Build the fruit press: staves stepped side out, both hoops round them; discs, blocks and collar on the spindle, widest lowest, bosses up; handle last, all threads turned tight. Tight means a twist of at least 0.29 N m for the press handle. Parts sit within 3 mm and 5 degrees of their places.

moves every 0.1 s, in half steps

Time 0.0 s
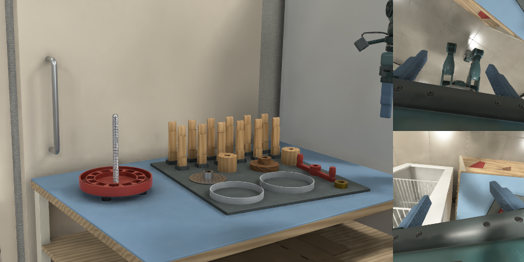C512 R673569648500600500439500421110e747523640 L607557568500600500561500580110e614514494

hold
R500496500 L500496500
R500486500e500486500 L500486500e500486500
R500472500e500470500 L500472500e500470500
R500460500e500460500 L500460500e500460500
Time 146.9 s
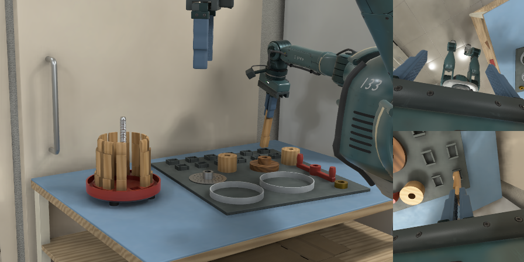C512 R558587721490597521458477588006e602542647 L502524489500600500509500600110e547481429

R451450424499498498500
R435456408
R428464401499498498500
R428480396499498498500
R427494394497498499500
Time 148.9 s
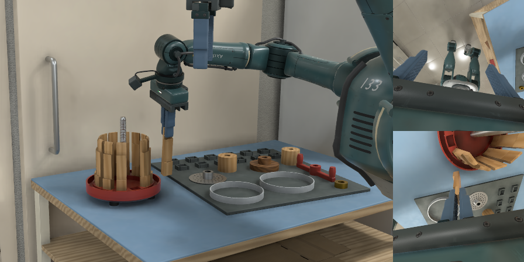C512 R481580610496598519449482584006e553535632 L502524489500600499509501600110e547481429

R417506418
R422512447500498500500
R436514481
R456516511
R474514528
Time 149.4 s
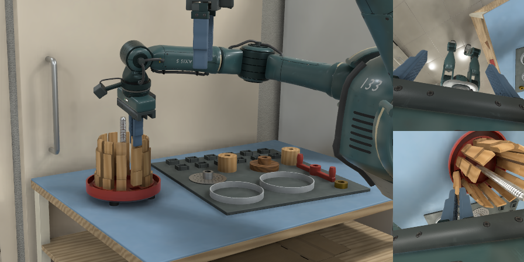C512 R464584602497598519448483584006e536535617 L502524489500600500509500600110e547481429

R489508522
hold
hold
hold
R503502501
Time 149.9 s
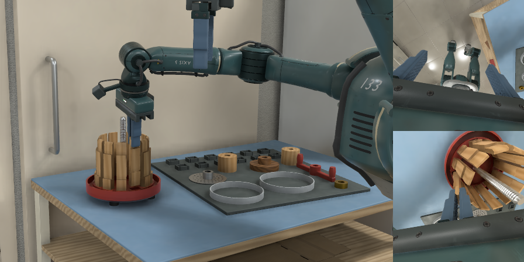C512 R463584604497598519448482584006e536536617 L502524489500600500509500600110e547481429

R504506500
R503508501
R501510502
R500510500
R500508500
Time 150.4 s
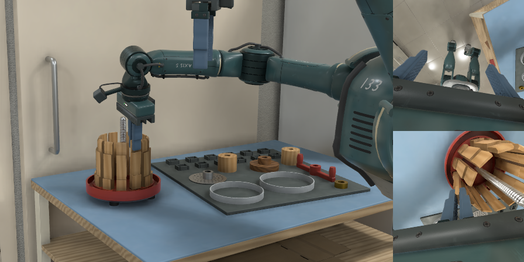C512 R463587604497598519448482584006e536537617 L502524489500600500509500600110e547481429

R500504496498498501500
R497504495497498499500
R496504505489500497500
R494504515479500496500
R496508521476500498500
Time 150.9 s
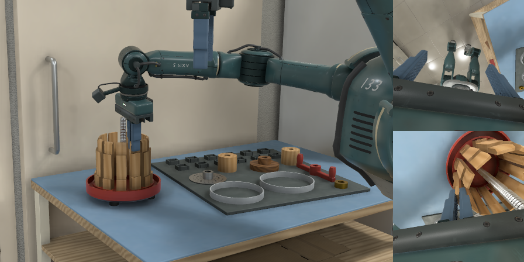C512 R463588606499600508447493585006e536538617 L502524489500600500509500600110e547481429

R497510520478500498500
R497508515
R498506508496500500500
hold
hold
hold
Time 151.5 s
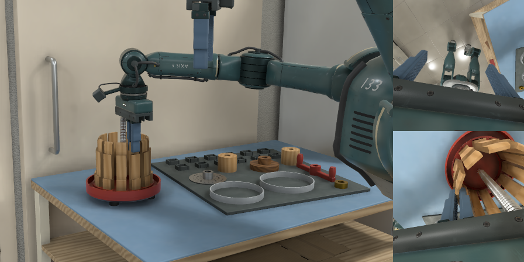C512 R462589608500600500447500585006e536540618 L502524489500600500509500600110e547481429

R500502500500500500520
hold
hold
hold
hold
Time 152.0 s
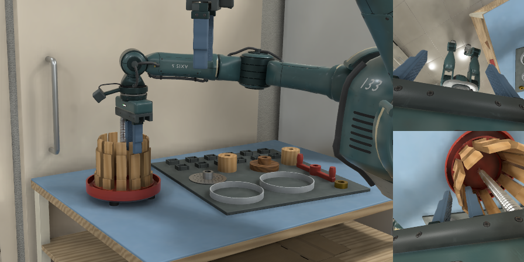C512 R462590608500600500447500585026e536540618 L502524489500600500509500600110e547481429

hold
R500486500
R500464500
R518452511500500500497
R552460528500498500500
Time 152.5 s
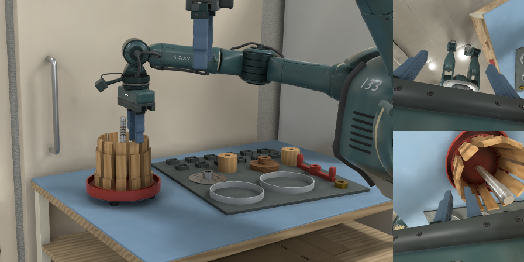C512 R465582610500600500447500585023e537537619 L502524489500600500509500600110e547481429

R581470546500496500500
R595478555499496498500
R600482556499494498500
R605482556499494498500
R603486557499496498500
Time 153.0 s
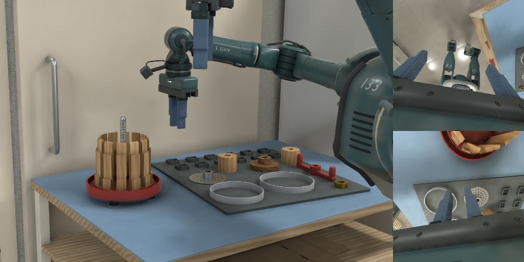C512 R491576625500600501443499582023e561537638 L502524489500600500509500600110e547481429

R604496559499496498500
R603512557497494499500
R599530554
R596546552499498498500
R589558549
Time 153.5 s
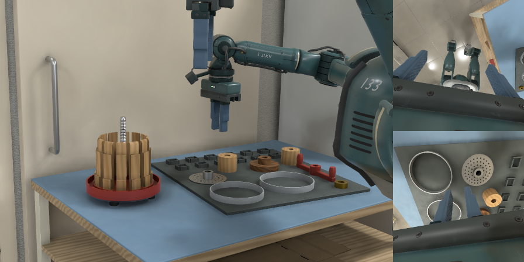C512 R518584640499600500440500580023e589541646 L502524489500600500509500600110e547481429

R586564548499498498500
R584566547
R586568546500498500500
R586568546e582508486 Le498500501
R580562544500498500500e571508483
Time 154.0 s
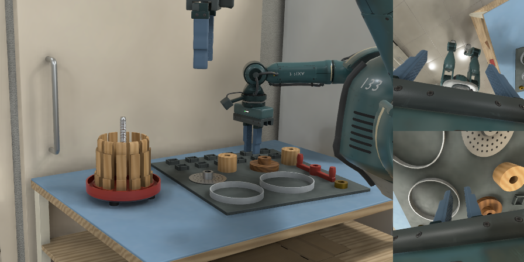C512 R541602652499600500439500579023e614543645 L502523489500600500509500600110e547481429

R571558540e559504483
R553550530e541498486
R526540513e515498494
R507528505
R500512500
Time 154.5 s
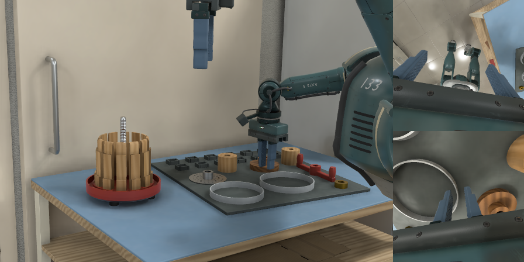C512 R550613658499600500439500579023e622543642 L502524489500600500509500600110e547481429

hold
hold
hold
R506514499
R511526499501498497500
R508528498
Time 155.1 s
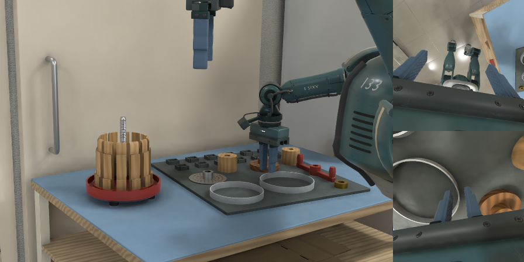C512 R552616657500600500438500579023e622543642 L502524489500600500509500600110e547481429

R502522499500500500477
R500512500
hold
hold
hold
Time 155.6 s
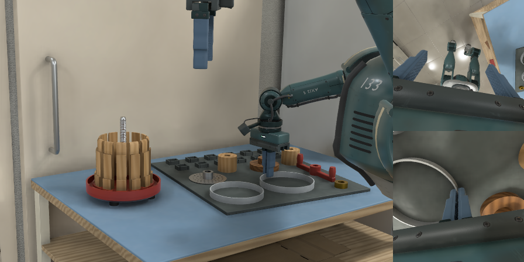C512 R552619657500600500438500579003e622543642 L502524489500600500509500600110e547481429

hold
R500496500
R497476499500502500500
R491450496500510500500
R469426485500532500500e486506503
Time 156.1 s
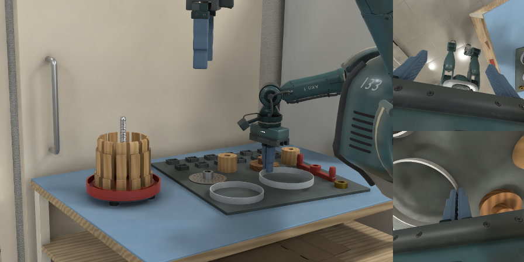C512 R551613657500600500441500581002e622543642 L502524489500600500509500600110e547481429

R448412477500554500500e467508511
R436406472500566500500
R431402470500572500500
R428406469500572500500
R424410467500572500500
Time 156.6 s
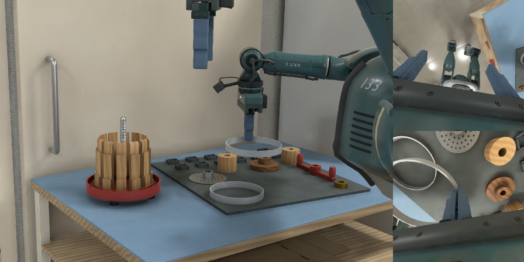C512 R534588650500600500496500600002e608543646 L502524489500600499509500600110e547481429

R424424467500574500500
R424440467501576502500
R423454465501578502500
R419460463500580500500
R417464462500580500500e411476484
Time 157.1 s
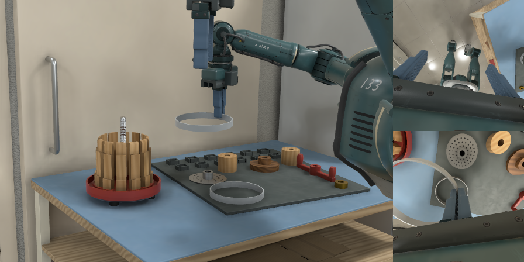C512 R513572640501600500564500577002e584540646 L502524489500600499509501600110e547481429

R414468461501578502500
R411470460501574502500
R411478460501566502500
R402486456501554502500
R396494453501544502500
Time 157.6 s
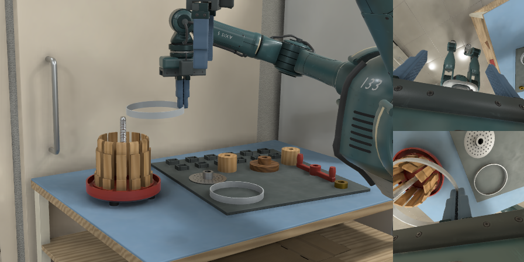C512 R489566629501600500597499523002e559534636 L502524489500600499509501600110e547481429

R408508460501534502500
R427520468502526503500
R456538483502516503500
R483552494
R498552501
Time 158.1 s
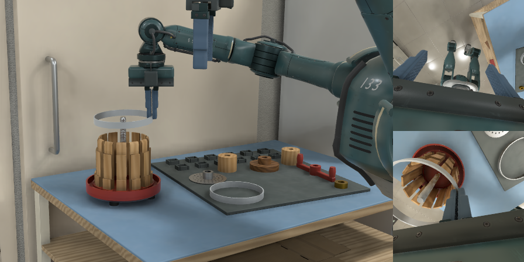C512 R472573622501600500600499503002e545535626 L502524489500600500509500600110e547481429

R501540502
R500520500
hold
hold
hold
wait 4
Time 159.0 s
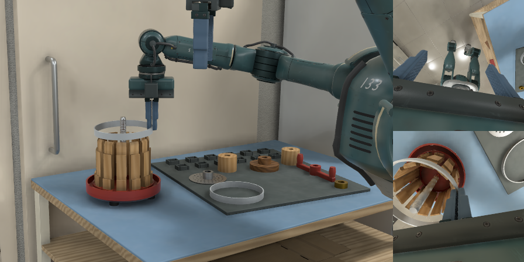C512 R472579622500600500600500503002e546537627 L502524489500600500509500600110e547481429

R503512501498500501500
R504526503497500499500
R502532503498500497500
R498528501499500494500
R493518499501500493500
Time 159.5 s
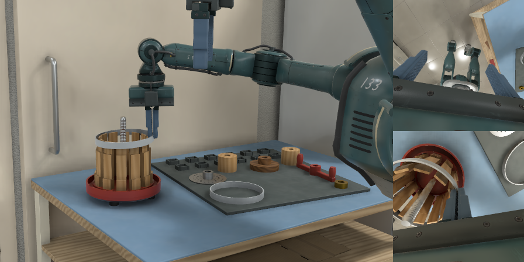C512 R473585622503600499600497503002e545540627 L502524489500600500509500600110e547481429

R490506499501500493500
R493506499
R497508499
R503508501
R504506500
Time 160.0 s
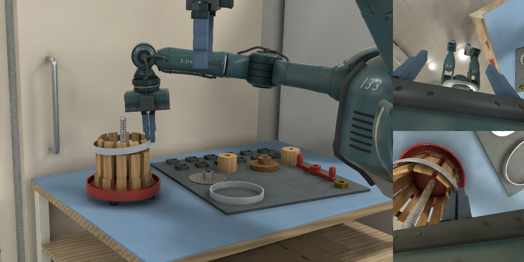C512 R472587622507600499600493503002e542540624 L502524489500600500509500600110e547481429

R504506500
R504508500
R503510501499500507500
R500510500501500513500
R500508500500500512500
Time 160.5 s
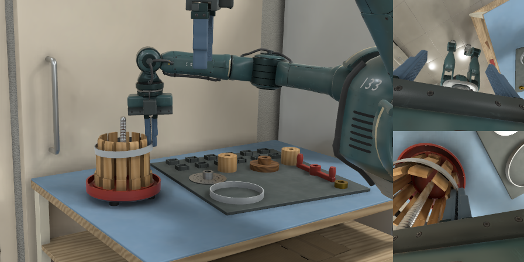C512 R472590622502600499600498503002e546542628 L502524489500600500509500600110e547481429

R499506498498498508500
R499504498498500505500
hold
hold
hold
R500500500500500500510
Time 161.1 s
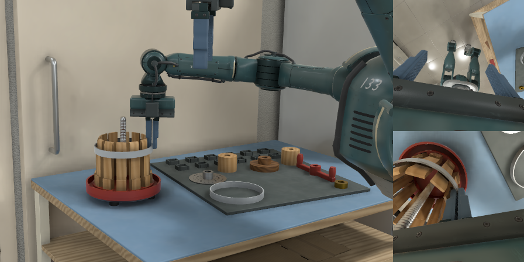C512 R472591622498600499600502503002e548543629 L502524489500600500509500600110e547481429

R500500500500500500506
hold
hold
R501486502
R504462503
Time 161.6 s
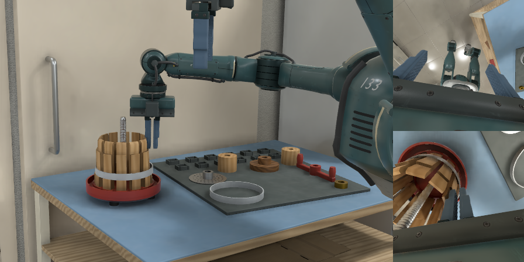C512 R472590622498600499600502503006e548542629 L502524489500600500509500600110e547481429

R517450502500496500500
R537454504502488499500
R561482511502476499500e556490538
R587522515500464500500
R603548520499456498518
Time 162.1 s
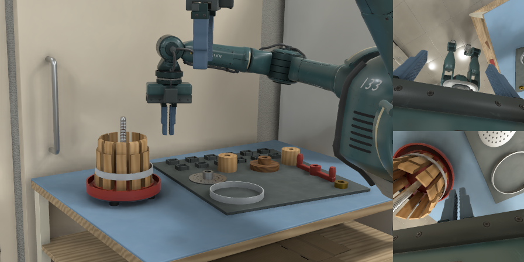C512 R485583624498600500598502520006e559540637 L502524489500600500509500600110e547481429

R609558519499454498500
R608556517499456498500
R609556519501454497500
R608556520501454497500
R608554520499454498500
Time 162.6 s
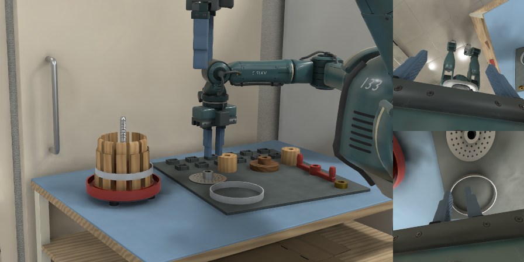C512 R515599630499600500581501559024e588544646 L502524489500600500509500600110e547481429

R602550518499458498500
R594546516499462498500
R566542511499472498500
R533538506500486500500
R510528501
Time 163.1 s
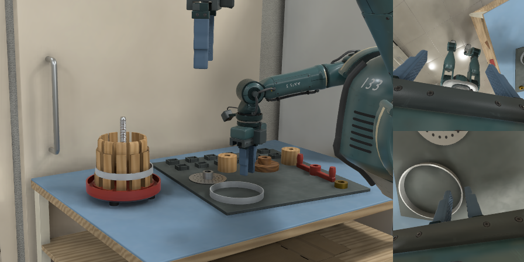C512 R535611633499600500560501580024e608542646 L502524489500600500509500600110e547481429

R500512500
R500504500
hold
hold
R508512498501500497500
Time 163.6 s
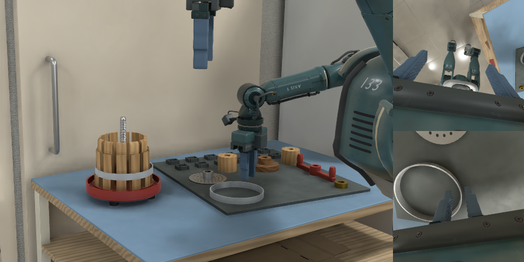C512 R535613633499600500560501580024e608542646 L502524489500600500509500600110e547481429

R514524497
R510526497
R503522498500500500476
R502514499
hold
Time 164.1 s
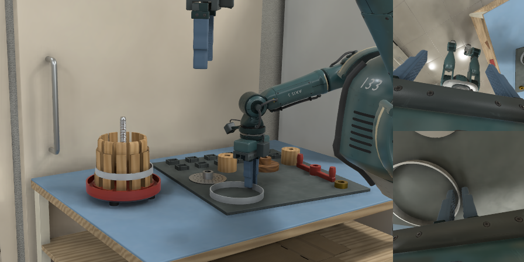C512 R537618633501600500560499580010e607542646 L502524489500600500509500600110e547481429

R500500500
hold
hold
R499496498
R495474496500502500500
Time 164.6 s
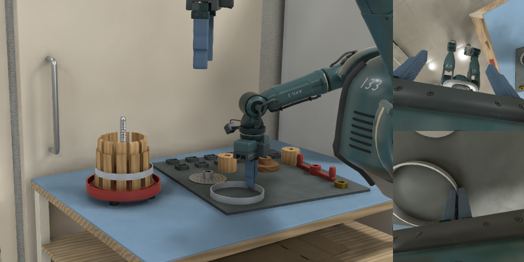C512 R537618633501600500560499580003e607542646 L502524489500600500509500600110e547481429

R487450489500506500500
R462436469500516500500
R437432446500526500500
R423428433500532500500
R421428429498534501500
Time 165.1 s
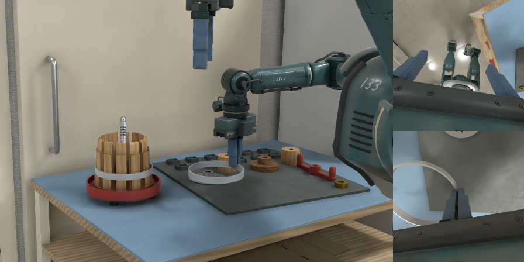C512 R523600620501600501576499565003e596543647 L502524489500600499509500600110e547481429

R420426428499536503500e398492491 Le502500499
R421426429501536502500
R422426431500534500500
R421426429500534500500
R419426433501536502500
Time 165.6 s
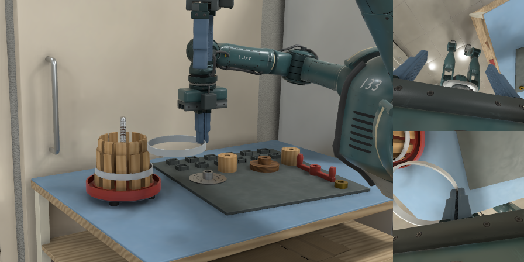C512 R502580601501600501593499537003e567540641 L502524489500600499509501600110e547481429

R416428444499536503500
R413440487499534503500
R408450536501530502500
R418470578501524502500
R432488600501518502500
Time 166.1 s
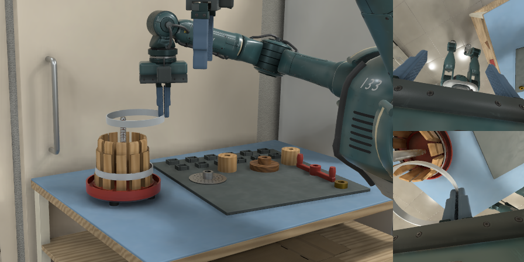C512 R479567607502600500599499510003e548533628 L502524489500600500509500600110e547481429

R446502599501514502500
R456512585502510503500
R473534554
R488554527503502501500
R497556511
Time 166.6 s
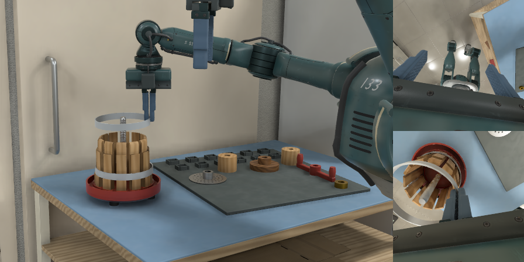C512 R471575622501600500600499503003e543535625 L502524489500600500509500600110e547481429

R500544504
R503524501
hold
R500498500
hold
R500500500
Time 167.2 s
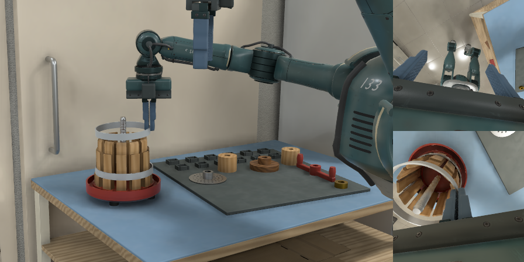C512 R471579622501600500600499503003e544537626 L502524489500600500509500600110e547481429

R500510500499500503500
R500520500498500505500
R501522502
R500518500499502503500
R500510500499502503500
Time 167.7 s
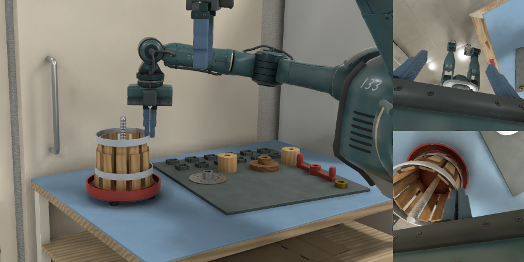C512 R471584622498600500600502502003e546540627 L502524489500600500509500600110e547481429

hold
R500500500
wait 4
R498502501
hold
hold
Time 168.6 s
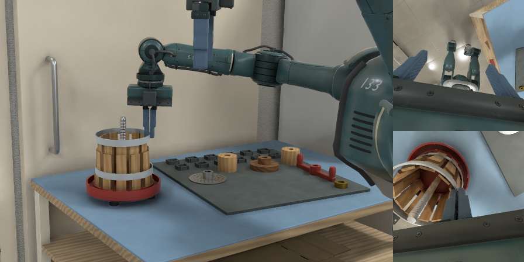C512 R471584622498600499600502502003e546540628 L502524489500600500509500600110e547481429

hold
R500502500500500500510
R500502500500500500506
R505496504502498499500
R513486511504498500500
R532496528510498501500
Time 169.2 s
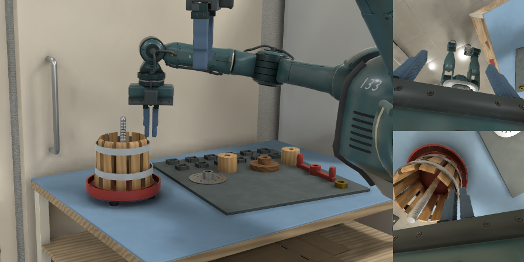C512 R472583623498600501600502503007e547539628 L502524489500600500509500600110e547481429

R555528549517496502500e561502544
R574554566522494502540
R582564573523492501540
R584564572525492500540
R584564572525492500500
